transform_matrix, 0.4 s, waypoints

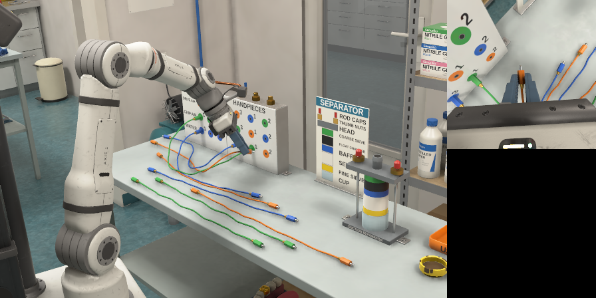R 558 183 100, 43 -25 -87, -50 -87 1, 11. Base. Camera -160 -1192 722, 40 84 -37, 89 -45 -6
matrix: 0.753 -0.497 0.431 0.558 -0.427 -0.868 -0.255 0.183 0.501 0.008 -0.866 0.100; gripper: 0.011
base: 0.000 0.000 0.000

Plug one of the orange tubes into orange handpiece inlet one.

matrix: 0.864 -0.016 0.503 0.555 -0.013 -1.000 -0.009 0.237 0.503 0.001 -0.864 0.123; gripper: 0.000
